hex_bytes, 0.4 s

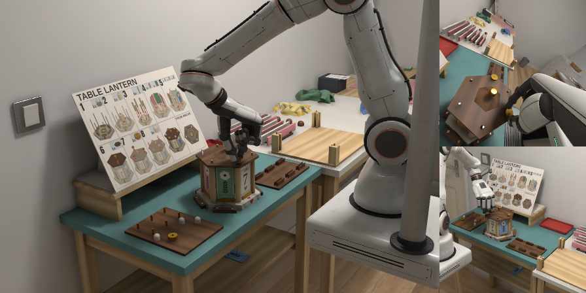R 34 551 1381, 0 100 0, 84 0 54, 2, tips 10 49 177, 33 81 178, 10 63 99, -14 58 89, -31 58 79. Base. Camera 720, -1 35 94, 100 3 0

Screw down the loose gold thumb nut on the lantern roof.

800800800800800800FFF8527F97F17BC81A7FF800800800800800800800800800800800800
